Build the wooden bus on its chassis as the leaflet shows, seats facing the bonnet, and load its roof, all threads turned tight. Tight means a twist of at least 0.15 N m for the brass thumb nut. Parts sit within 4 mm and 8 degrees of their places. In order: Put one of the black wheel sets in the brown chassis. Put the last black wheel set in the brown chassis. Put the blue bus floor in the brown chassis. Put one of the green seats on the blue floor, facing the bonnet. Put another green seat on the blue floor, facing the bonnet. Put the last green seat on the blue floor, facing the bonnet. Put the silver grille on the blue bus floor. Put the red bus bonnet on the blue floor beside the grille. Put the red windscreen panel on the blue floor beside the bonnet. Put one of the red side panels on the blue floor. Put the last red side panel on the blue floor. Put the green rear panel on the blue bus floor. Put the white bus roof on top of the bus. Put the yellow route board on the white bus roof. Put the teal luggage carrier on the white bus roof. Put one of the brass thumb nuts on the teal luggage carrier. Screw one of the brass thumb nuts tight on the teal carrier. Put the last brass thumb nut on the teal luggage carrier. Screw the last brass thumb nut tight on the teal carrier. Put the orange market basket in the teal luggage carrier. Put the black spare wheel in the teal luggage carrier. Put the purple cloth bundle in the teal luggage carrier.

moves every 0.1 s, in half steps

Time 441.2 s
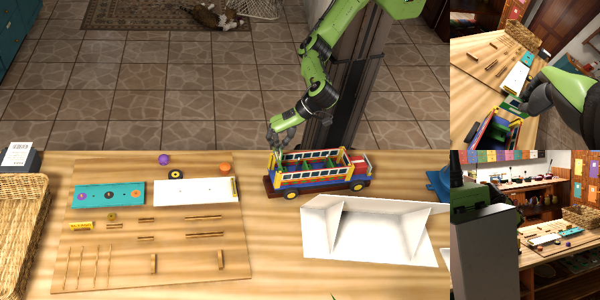C546 R556738491495600498401495488000t516536624i524551626m507552626r490543556e589699569

R500500500
hold
hold
R500508500e500510500
R500520500e500520500
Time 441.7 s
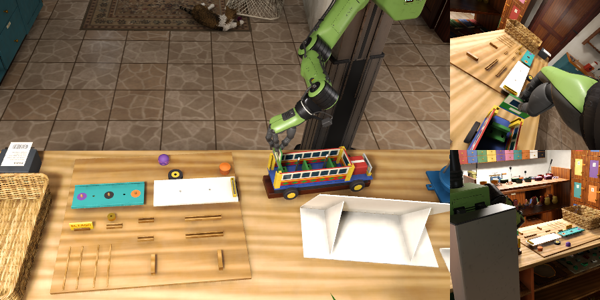C546 R556739491495600498401495488000t516536624i524551626m507552626r490543556e589700569

R500524500e500526500
R500516500e499518502
Rm499493496
R502498501
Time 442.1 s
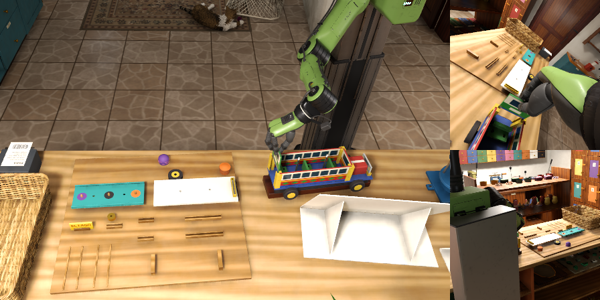C546 R556742491495600498401495488000t516536624i524551626m507552625r490543556e589704569

hold
hold
R500504500499498502500
R502506501
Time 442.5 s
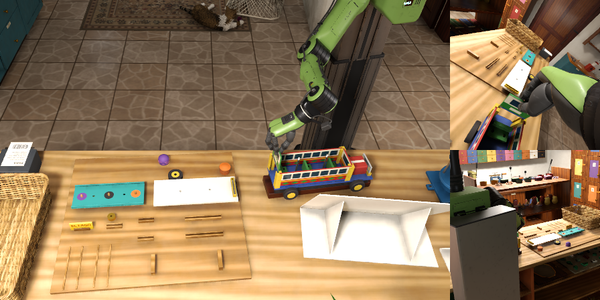C546 R556743491494600498401494488000t516536624i524551626m507552625r490543556e589704569

R502504501499498502500
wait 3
R500498500m499494497
hold
R500498500499500502500
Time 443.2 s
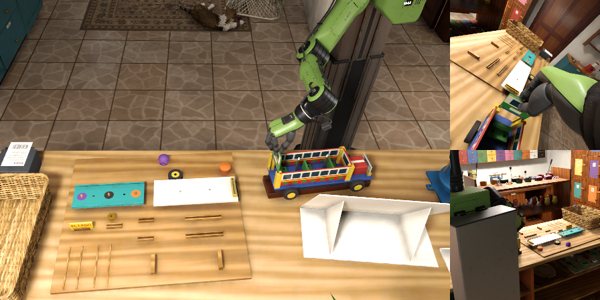C546 R556743491494600497401494487000t516536624i524551626m506552625r490543556e588704570

hold
hold
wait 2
R501502498
R503504500
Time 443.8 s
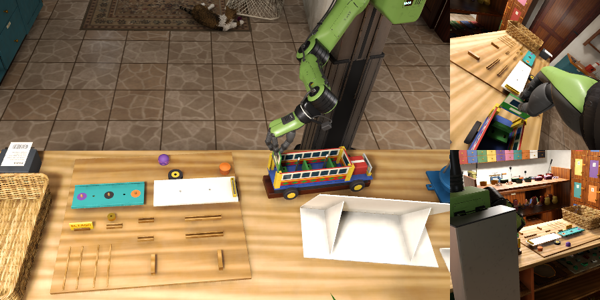C546 R556743491494600497401493487000t516536624i524551626m506552625r490543556e588704570

R503506500500500500500e500508500
R500508500e500512500
R500508500e498510499
R500506500e500508500
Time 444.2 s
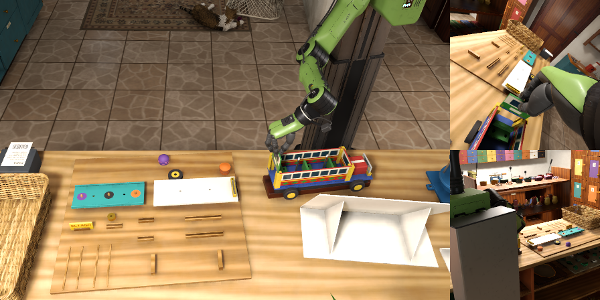C546 R556745491494600497401493487000t516536624i524551626m506552625r490543556e588706570

R500506500e500506500
R500506500e500506500
hold
hold
